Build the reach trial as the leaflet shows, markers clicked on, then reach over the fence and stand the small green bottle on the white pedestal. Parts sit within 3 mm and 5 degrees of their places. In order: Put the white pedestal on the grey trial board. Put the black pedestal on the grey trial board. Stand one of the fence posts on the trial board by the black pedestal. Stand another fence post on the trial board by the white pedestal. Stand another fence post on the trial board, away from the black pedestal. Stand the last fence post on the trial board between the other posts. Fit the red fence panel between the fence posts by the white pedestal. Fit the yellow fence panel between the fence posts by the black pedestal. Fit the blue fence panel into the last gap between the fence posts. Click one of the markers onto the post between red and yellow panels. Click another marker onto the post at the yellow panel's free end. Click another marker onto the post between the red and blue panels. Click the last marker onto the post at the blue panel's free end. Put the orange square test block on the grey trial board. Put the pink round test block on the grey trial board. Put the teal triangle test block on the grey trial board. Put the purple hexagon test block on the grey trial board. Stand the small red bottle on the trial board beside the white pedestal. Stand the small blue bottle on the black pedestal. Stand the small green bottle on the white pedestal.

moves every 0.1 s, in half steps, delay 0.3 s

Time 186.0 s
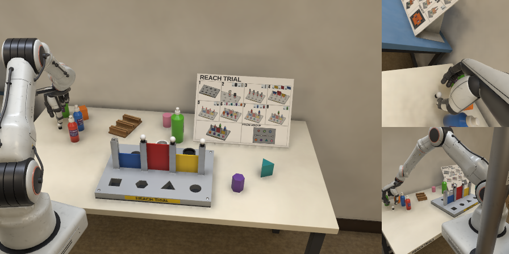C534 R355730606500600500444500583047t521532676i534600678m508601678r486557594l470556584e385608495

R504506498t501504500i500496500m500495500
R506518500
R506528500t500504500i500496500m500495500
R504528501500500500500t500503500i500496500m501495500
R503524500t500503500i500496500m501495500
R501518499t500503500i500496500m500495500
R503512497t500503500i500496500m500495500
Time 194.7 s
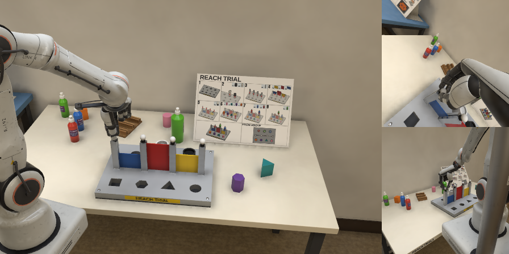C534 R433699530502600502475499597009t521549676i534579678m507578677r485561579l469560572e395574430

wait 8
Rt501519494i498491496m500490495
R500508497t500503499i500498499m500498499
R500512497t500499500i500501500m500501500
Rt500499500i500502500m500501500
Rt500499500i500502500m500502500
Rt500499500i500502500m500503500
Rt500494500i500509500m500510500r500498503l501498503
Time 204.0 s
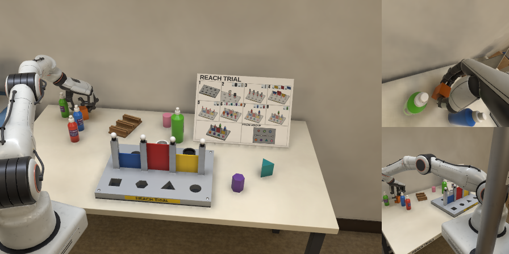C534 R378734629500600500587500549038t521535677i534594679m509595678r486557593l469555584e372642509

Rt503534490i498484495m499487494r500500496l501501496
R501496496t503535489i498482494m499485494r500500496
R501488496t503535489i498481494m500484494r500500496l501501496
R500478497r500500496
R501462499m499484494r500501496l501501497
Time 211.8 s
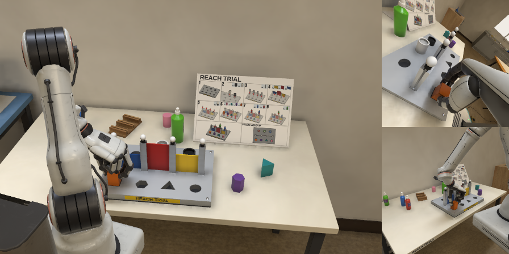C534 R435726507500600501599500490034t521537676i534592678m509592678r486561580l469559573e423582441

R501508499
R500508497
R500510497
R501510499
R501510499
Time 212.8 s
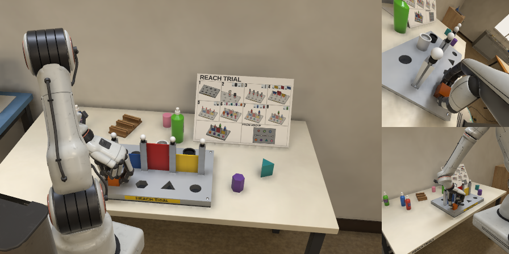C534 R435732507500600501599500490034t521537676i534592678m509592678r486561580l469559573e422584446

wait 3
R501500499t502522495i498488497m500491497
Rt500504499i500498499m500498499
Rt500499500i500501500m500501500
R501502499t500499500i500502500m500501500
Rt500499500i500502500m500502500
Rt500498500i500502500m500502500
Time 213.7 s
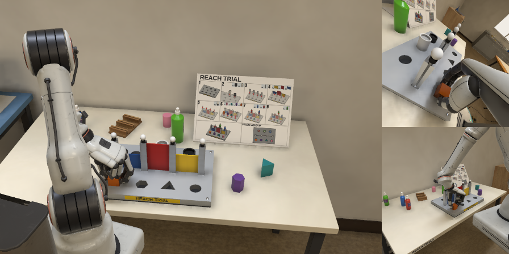C534 R435732507500600500599500490036t521536677i534593678m509593678r486561580l469559573e422584446

Rt500494500i500508500m500508500r500498503l500498503
Rt500489500i500513500m500512500r500496505l501497504
Rt500489500i500513500m500513500r500497509l501498508
Rt500494500r500499506l501499506
Rr500500503l500499505
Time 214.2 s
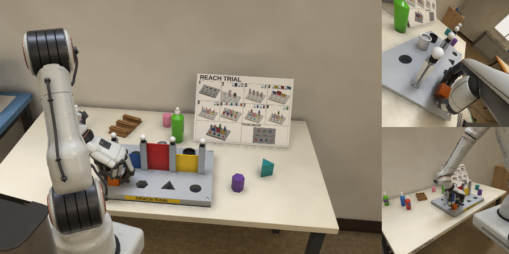C534 R435732507500600500599500490053t521528677i534603678m509603678r486559583l469557575e422584446

Rr500500503l501499503
Rl500500503
Rr500500503
Rr500500503l500500501
hold
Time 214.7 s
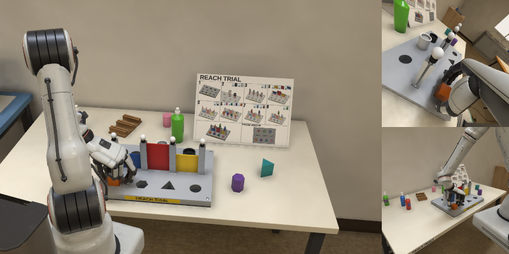C534 R435732507500600500599500490067t521522677i534610678m509611678r486557590l470555583e422584446

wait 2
R501494499
R501482499
R503472497
R503468497
R501464499
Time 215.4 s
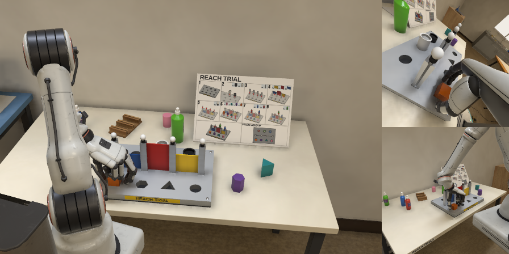C534 R435732507500600500599500490067t521522677i534610678m509611678r486557594l469555584e422584446

R500452500
R502436504500498500500
R501416514500494500500
R499404528499490499500
R498406547499488499500
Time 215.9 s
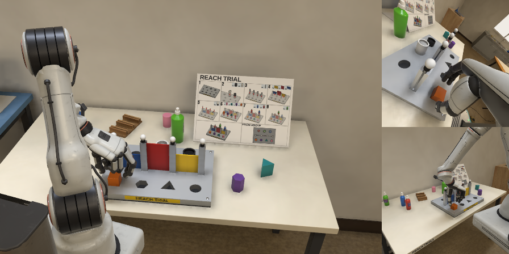C534 R435722507500600501599500490067t521522677i534610678m509611678r486557594l469555584e424581439

R498418568500486500500
R499434588500484500500
R500452599500482500500
R502472609501482499500
R506488610501482499500
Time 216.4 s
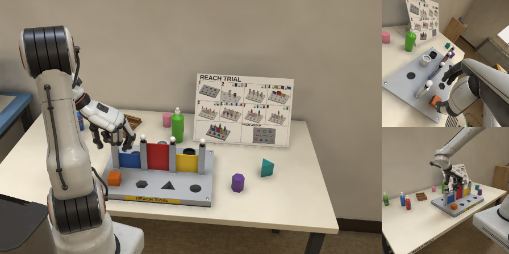C534 R435699517500600501600500499067t521522677i534610678m509611678r486557594l469555584e428577429

R510500611501482499500
R517508610503482500500
R524516608504482501500
R533522607504480501500
R538524604504480501500
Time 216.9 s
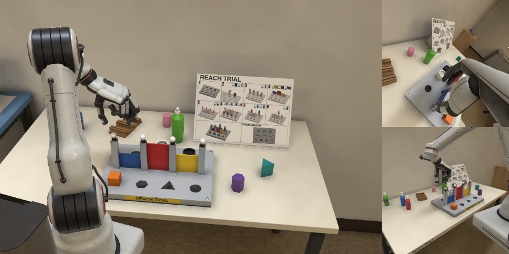C534 R436692546500600499599500516067t521522677i534610678m509611678r486557594l469555584e426584445

R545524599506482500500
R555524595506482500500
R560526592504480498500
R566528588504480498500
R569530585506482500500
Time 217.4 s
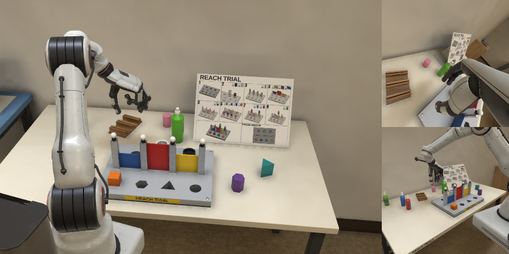C534 R444698574500600498595501532067t521522677i534610678m509611678r486557594l469555584e427596464

R574532582506484500500
R575536575506484500500
R576540574506484500500
R570544565506488500500
R557546551504492498500
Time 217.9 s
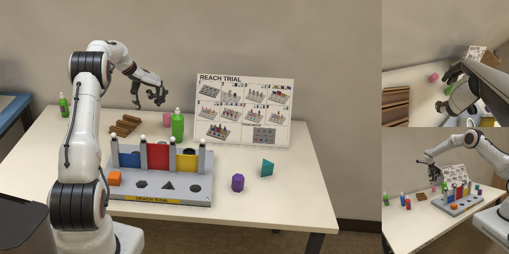C534 R461706598500600498588501548067t521522677i534610678m509611678r486557594l469555584e435612479

R540544536
R524536521
R513530509
R504520501
R501514499
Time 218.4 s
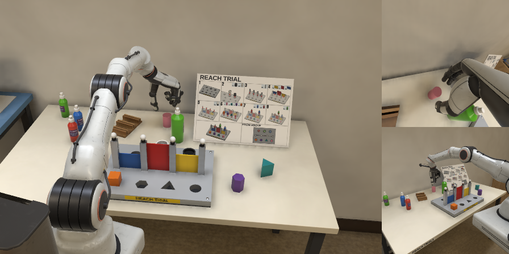C534 R478719614500600498583501556067t521522677i534610678m509611678r486557594l469555584e444637490

hold
hold
hold
hold
hold
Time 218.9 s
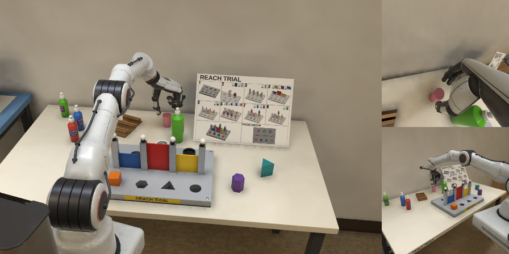C534 R479724615500600500583500556067t521522677i534610678m509611678r486557594l469555584e444638491

R500510497501498501500t500505500i500495500m500495500
R500522497i500494500
R503532497t500505500i500494500m500495500
R501534499t500504500i500494500m500495500
R501528499t500504500i500494500m500495500
R500520497t500504500i500494500m500495500
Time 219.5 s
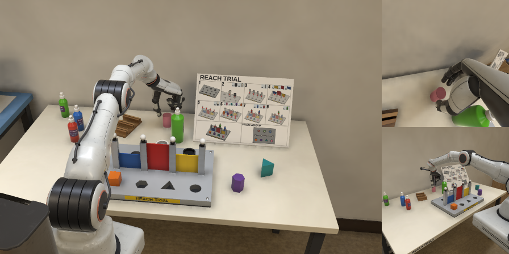C534 R479727615500600500582500557058t521526677i534605678m509606678r486557594l469555584e444638491

R500514497t500505500i500494500m500495500
R500510497t500505500i500494500m500495500
Rt500505500i500494500m500495500
Rt500505500i500494500m500495500
Rt500501500i500498500m500495500
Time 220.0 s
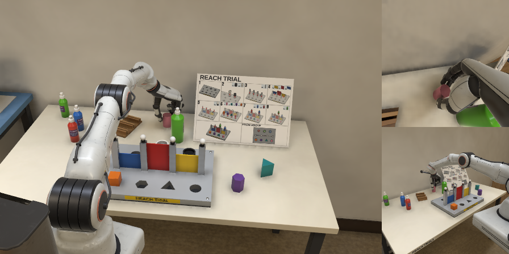C534 R479734615500600500582500557043t521533677i534595678m509598678r486557594l469555584e444642492

Rt500502499i499497499m500499499
Rt501515496i498492497m500495497r500500498l501500498
Rt503529492i498486496m499490496r500500496l501501496
Rt504537488i498482494m499485494r500500496
Rt503535489r500500496l501501496
Rm500484494r500500496l501501497
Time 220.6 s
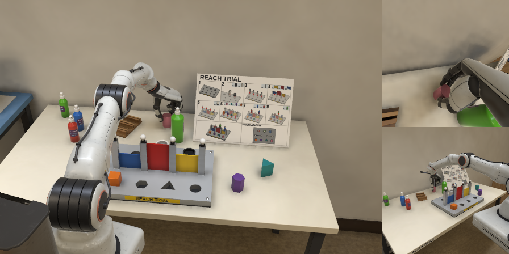C534 R479734615500600500582500557035t521536677i534591678m509593677r486557593l470555584e444642492

Ri496482494r500500496l500501497
Rr499501496l500501497
R503484497
R501468496r500501496l500501497
R501444496
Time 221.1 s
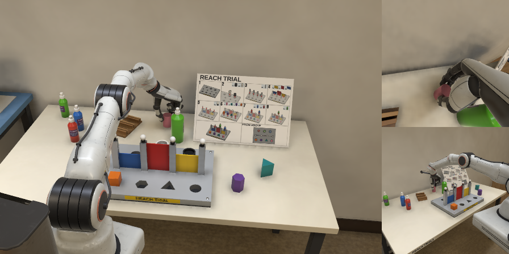C534 R479734615500600500582500557032t521539676i535590678m508593677r486557586l470557578e444642492

R501426493500502500500r500501497l500501497
R505404486500504500500
R506396476499508501500r499502498
R508394467499510501500
R512398457497512500500
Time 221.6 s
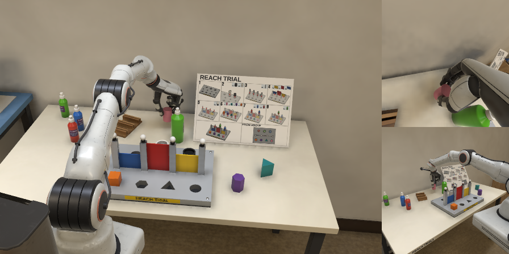C534 R479724615500600501583500556032t521538676i534590678m508593677r486558581l469559573e444636490

R517404445497514500500
R519412434497514500500
R521422422497514500500
R523432414497514500500
R527446406497514500500
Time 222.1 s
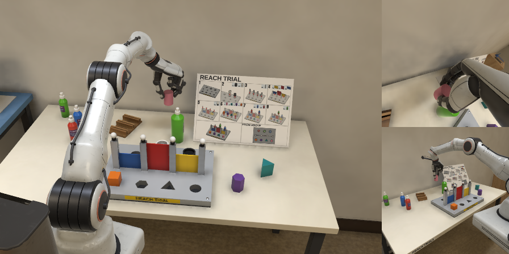C534 R481697606500600501588500548032t521538676i534590678m508593677r486560579l469559572e443618482

R529456402497516500500
R530466398497516500500
R531474393497514500500
R531482393497514500500
R529486392497514500500
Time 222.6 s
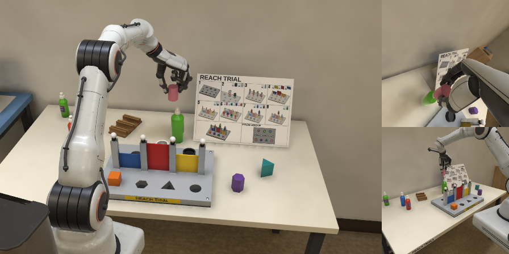C534 R487680583500600501593500536032t521538676i534590678m508593677r486560579l469559572e444596464

R529490392497516500500
R529490392497516500500
R531494393494514500500
R531498393494514500500
R529508392497516500500
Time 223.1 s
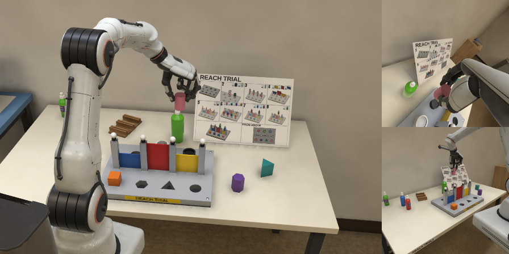C534 R495675555500600502597500523032t521538676i534590678m508593677r486560579l469559572e443582443

R529516392497516500500
R528530396497514500500
R527542404497514500500
R525560412497516500500
R523574424499516499500
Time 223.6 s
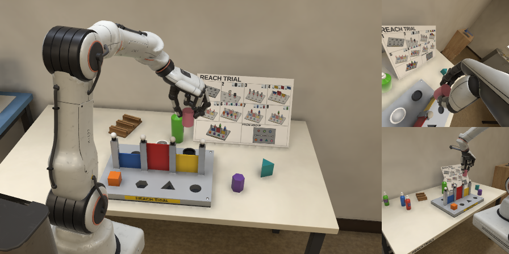C534 R502676527500600502599500510032t521538676i534590678m508593677r486560579l469559572e441576424

R516586440499514499500
R513596453499512499500
R509602465499510499500
R504600477499508499500
R502584489499506499500
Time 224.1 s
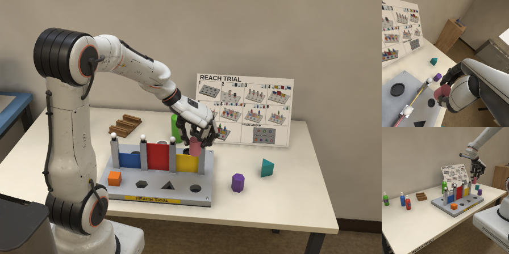C534 R508693506499600502600501497032t521538676i534590678m508593677r486560579l469559572e441575419

R501568493
R500548497
R499532499
R500520500
R501512499
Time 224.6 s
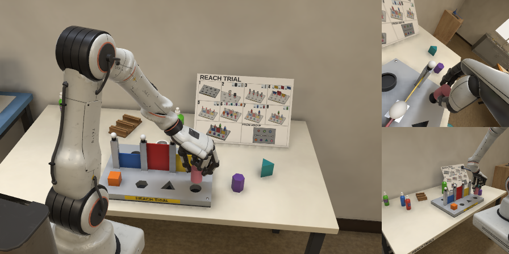C534 R510717500500600501600501491032t521538676i534590678m508593677r486560579l469559572e447578432

R500506497
R499500499
hold
hold
hold
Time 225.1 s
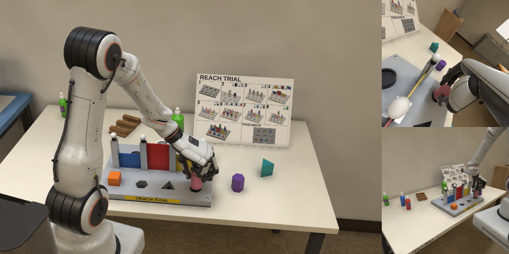C534 R510723500500600501600500491032t521538676i534590678m508593677r486560579l469559572e449580436

hold
hold
R500500500
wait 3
R499500499
R497506497
R496510499
R496510499501500499500
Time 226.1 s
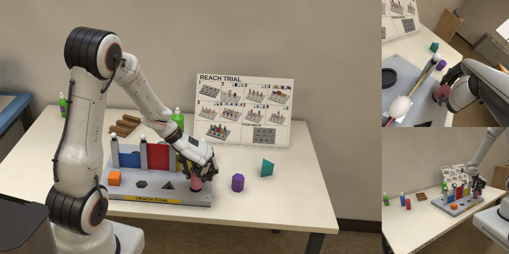C534 R510723500500600501600500491032t521538676i534590678m508593677r486560579l469559572e449580436

R499508499
R500510497
R500510497
R499510499
R499510499
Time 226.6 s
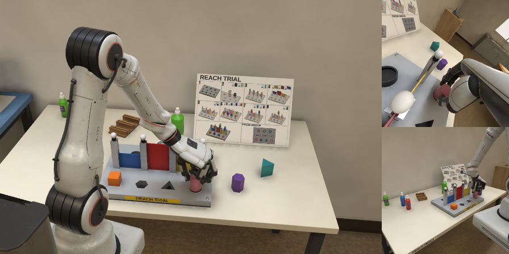C534 R509726500501600501600499491032t521538676i534590678m508593677r486560579l469559572e449581438

R501510499
R501510499
R500510497
R499510499
R499510499
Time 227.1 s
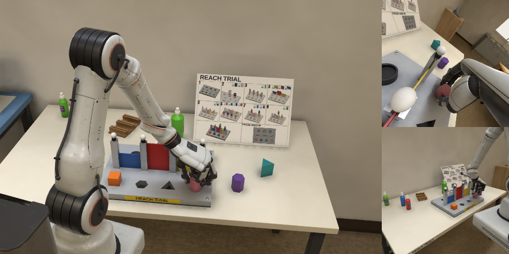C534 R509729500501600501600499491032t521538676i534590678m508593677r486560579l469559572e450582440

R500508500
R500506497
hold
hold
R500498500
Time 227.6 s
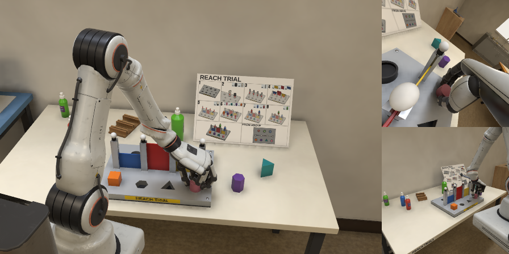C534 R509732500501600501600499491032t521538676i534590678m508593677r486560579l469559572e451583443

hold
hold
hold
R500500497t502526493i497486496m500488496r500501500
Rt500509498i499495499m500496499
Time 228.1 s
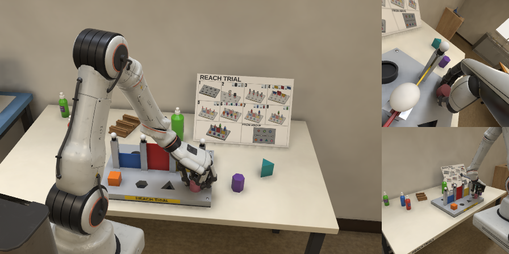C534 R509732500501600501600499491032t521538676i534590678m508593677r486560579l469559572e451583443

R500502497t500499500i500501500m500501500r500499500
Rt500499500i500501500m500501500r500499500
Rt500499500i500502500m500502500
Rt500499500i500502500m500502500
Rt500495500i500507500m500506500r500500502l500499502
Rt500490500i500512500m500509500r500497504
Rt500493500m500507500r500498508l501497507
Rt501497500r500499506l501499504
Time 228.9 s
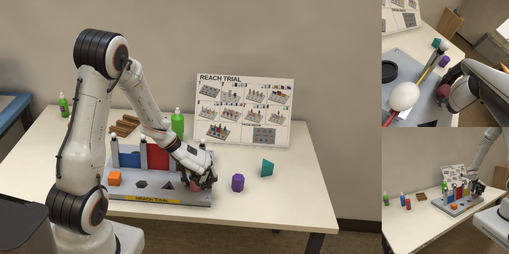C534 R509733500501600501600499491038t521535676i534593678m508596678r486559580l469559572e451583443

Ri499501500r500500504l502497505
Rt500501500r500500503l501498504
Rr500500503
Rr500500503l500500502
Rr500500503l500500502
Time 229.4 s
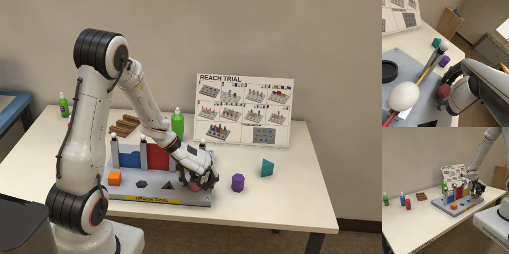C534 R509733500501600501600499491056t521528676i534605678m508605678r486557588l470556579e451583443

Rr500500503l500501502
R500496500
R499486499
R499476499
R500470497
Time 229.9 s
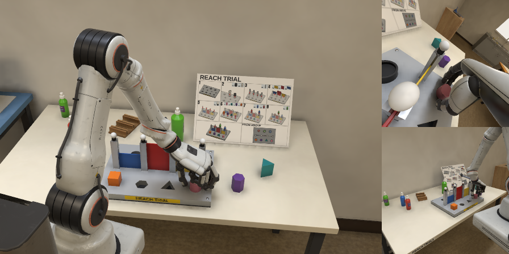C534 R509733500501600501600499491055t521528676i533605678m508605678r486557593l470555584e451583443

R501466499
R501460499
R503450500
R510430504499502499500
R523414507497504500500
